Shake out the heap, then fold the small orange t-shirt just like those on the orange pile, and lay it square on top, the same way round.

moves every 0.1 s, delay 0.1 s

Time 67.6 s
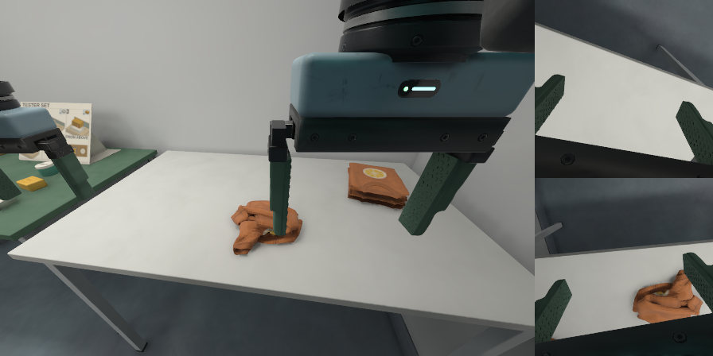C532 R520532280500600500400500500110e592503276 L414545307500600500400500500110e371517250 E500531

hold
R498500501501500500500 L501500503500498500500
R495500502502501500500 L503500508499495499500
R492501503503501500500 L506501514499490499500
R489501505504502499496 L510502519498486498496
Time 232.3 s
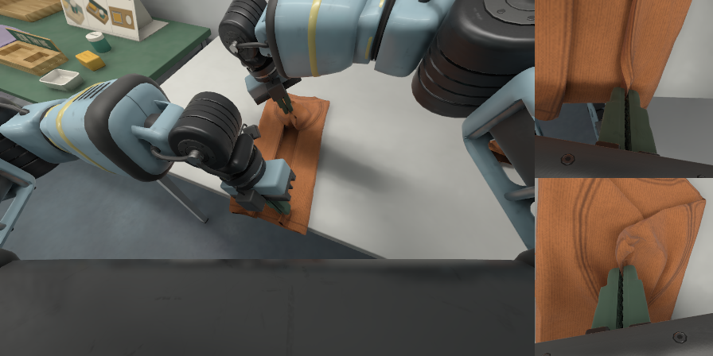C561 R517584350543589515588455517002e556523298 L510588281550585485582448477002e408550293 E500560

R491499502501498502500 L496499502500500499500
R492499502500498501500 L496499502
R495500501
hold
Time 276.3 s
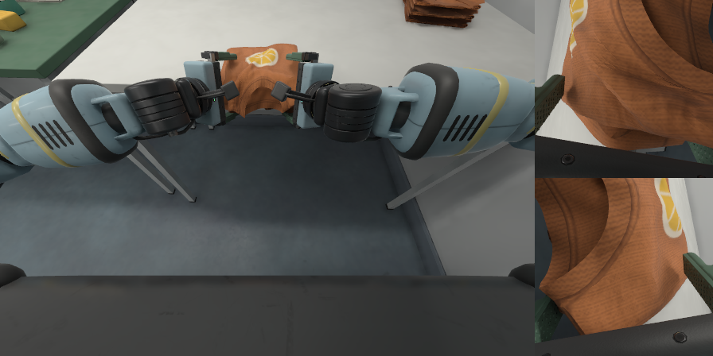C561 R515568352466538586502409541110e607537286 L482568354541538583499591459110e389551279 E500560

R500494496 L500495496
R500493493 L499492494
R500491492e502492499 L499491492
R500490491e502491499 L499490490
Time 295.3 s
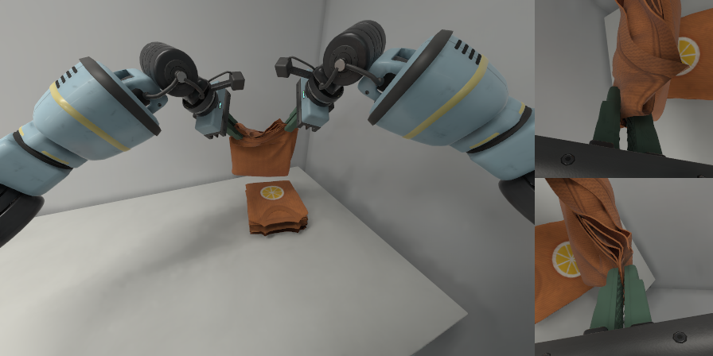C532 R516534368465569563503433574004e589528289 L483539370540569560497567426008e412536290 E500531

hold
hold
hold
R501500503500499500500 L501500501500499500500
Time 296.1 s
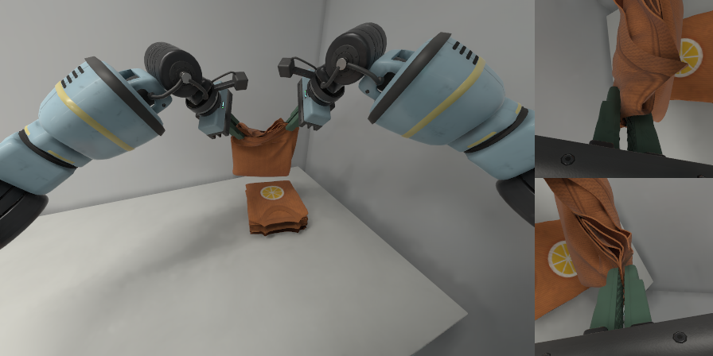C532 R517534371463569563500433574004e589529289 L484539371539569562499567426008e414536290 E500531

R505504514501495501500 L505503507501495501500
R505505514501495500500 L504504508501494500500
R504505513501495500500 L504504508501494500500
R504505512501495500500 L505505507501495500500
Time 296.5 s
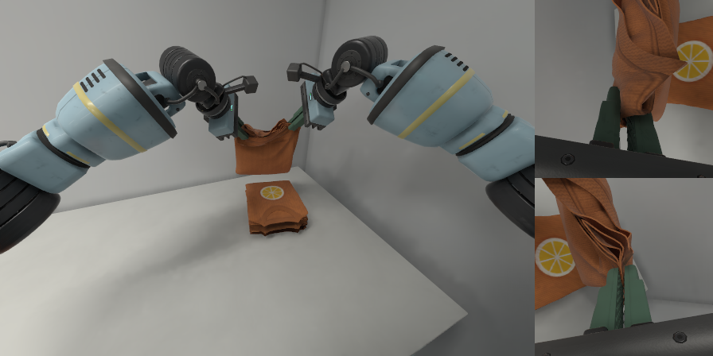C532 R519536377458568560495432573004e587531290 L486540375533568566505568427008e417535291 E500531

R504506512501495500500 L504506507502495500500
R503506512501496500500 L503507508501495500500
R503507511501497500500 L503507508501496500500
R503509511 L503509508
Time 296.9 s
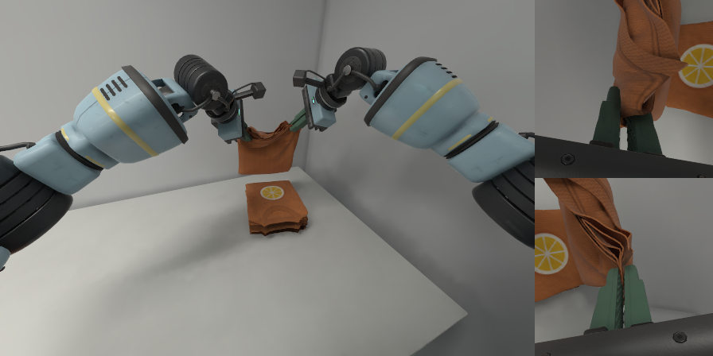C532 R521538382454567558489431571004e584533291 L488543378528567569511569429008e421536292 E500531

R503511511 L503511508
R502512511 L503513509
R502513510 L502513509
R501513509 L501513508
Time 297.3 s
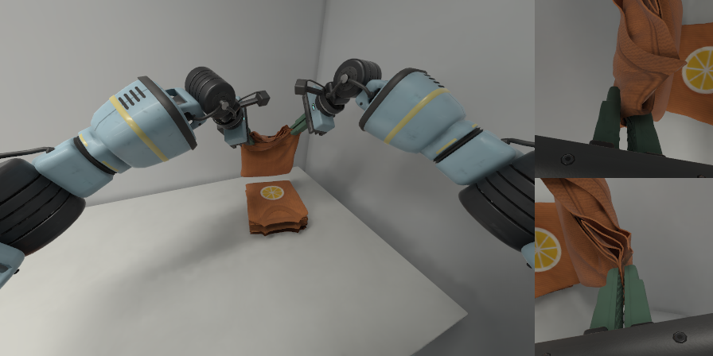C532 R522543387453567557488431571004e582535292 L489548382527566570512570429008e424538293 E500531

R501512507 L500512507
R501510505 L501509505
R501507504 L501506504
hold
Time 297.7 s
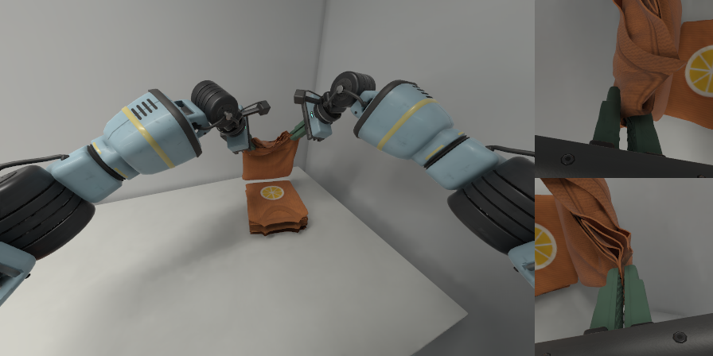C532 R522548390453567558488431571004e580537293 L490553385527566570512570429008e425540294 E500531

L500501500
hold
hold
R500500500
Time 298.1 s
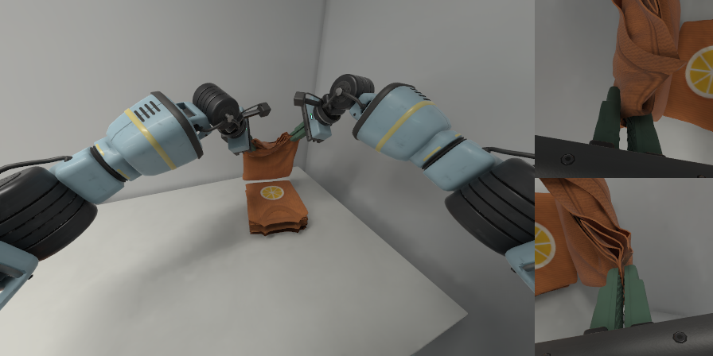C532 R523549391453567558488430571004e579537293 L490553385527566570512570429008e426540294 E500531

hold
hold
R500505501 L500505502
R501510502 L501510503
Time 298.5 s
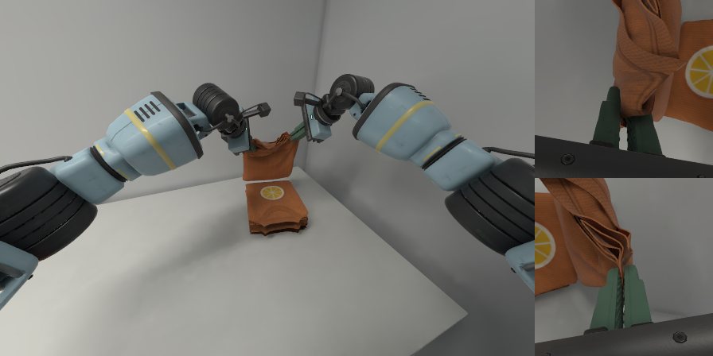C532 R523549391453567558488430571004e579537293 L490553385527566570512570429008e425540294 E500531

R501513503 L501513502
R501512501 L501512500
R501512496501500500500 L500512497
R502512492502500500500 L501512493502500501500
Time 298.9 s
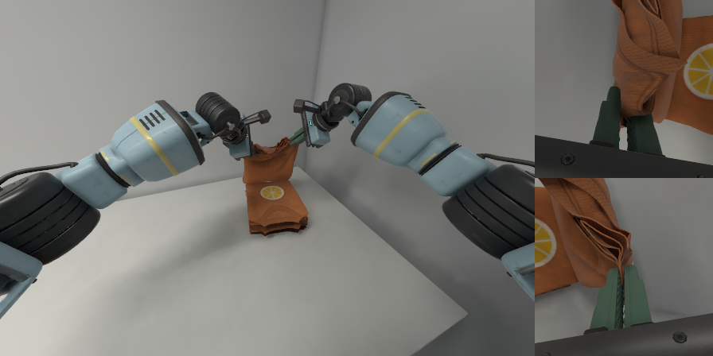C532 R523554392453567558488430571004e580540293 L490558386527566570512570429008e425543294 E500531

R502513488502500501500 L501512490
R502512485502500501500 L501511488502500500500
R502512485502500500500 L501510487503500500500
R501511486503500500500 L501510488503500501500
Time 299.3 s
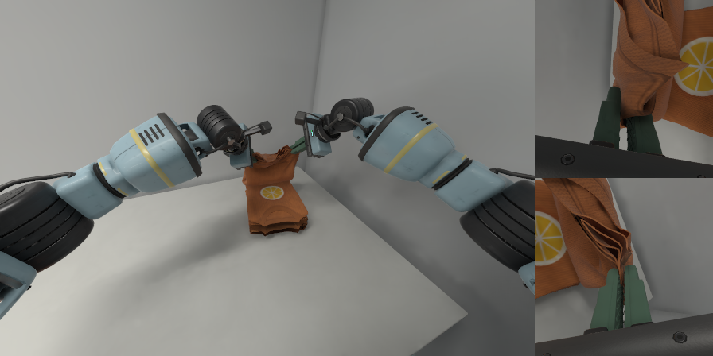C532 R523559387452564560489428569004e589545291 L490563382526565572511572431008e421547293 E500531

R501511486503500501500 L501510489503500501500
R502511486502499501500 L501509489503500500500
R502511486502499500500 L500509488502500500500
R501510486503500500500 L500509488502500501500
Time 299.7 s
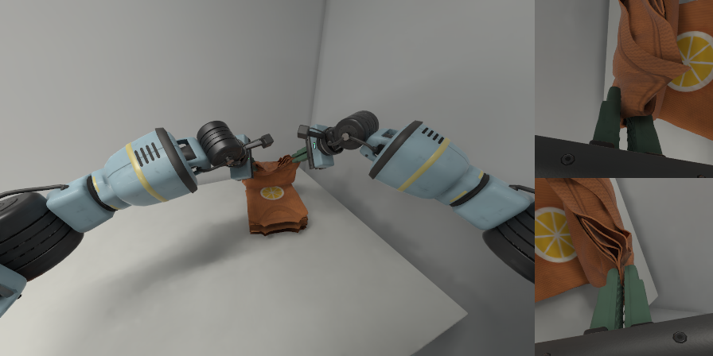C532 R524564380452562562489425566004e597550288 L491568377526561575511575435008e416550292 E500531

R501511486503500501500 L500510489503500501500
R501512486503500501500 L501510489503500500500
R501512487503500500500 L501510489503500500500
R501511488503500500500 L500510489503500501500
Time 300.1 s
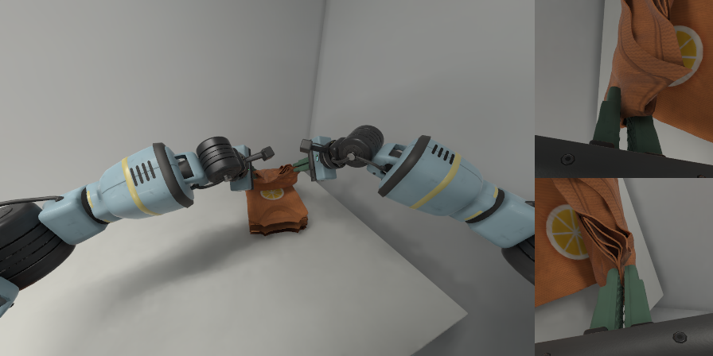C532 R525569374451559565490422562004e604554285 L491572371526559577510577438008e413553291 E500531

R501511488503500501500 L500511489503500501500
R501513487503500501500 L501511490503500501500
R501513488503500500500 L501511490503500501500
R500513488503500500500 L501511490503500500500
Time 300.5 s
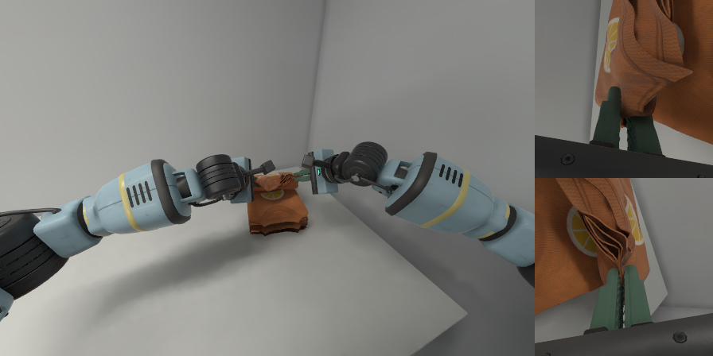C532 R525574369451555567491420559004e609558282 L492576367525555580509580441008e410557290 E500531

R501513488503500501500 L500511490503500500500
R501512489502500501500 L500510490502500501500
R502508494501500500500 L500507494
L502502499501500500500
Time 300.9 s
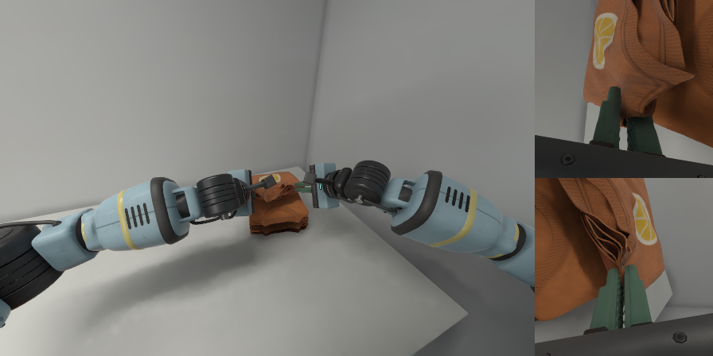C532 R525579364451552570491417556004e613563279 L492581362525552582509583444008e409561288 E500531

hold
hold
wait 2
L504500501
L505501501
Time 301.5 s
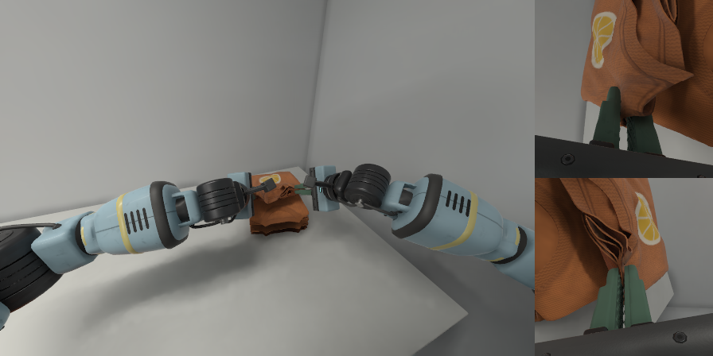C532 R525580363451552569490417555004e613563279 L492582362525551582509583445008e409561288 E500531

hold
hold
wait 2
R504501502 L503500502 B499500500
R505501503 L504500503 B498501500
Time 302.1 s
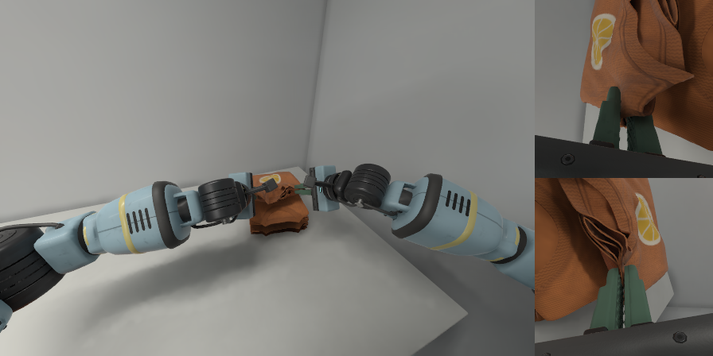C532 R525580363451552569490417555004e613563279 L493582362525551582509583445008e410562288 E500531

R506501505 L505500504 B496503500
R506500506 L505500506 B494504500
R504499507 L505499507 B492504500
R504499509501500500500 L504499508 B491505500
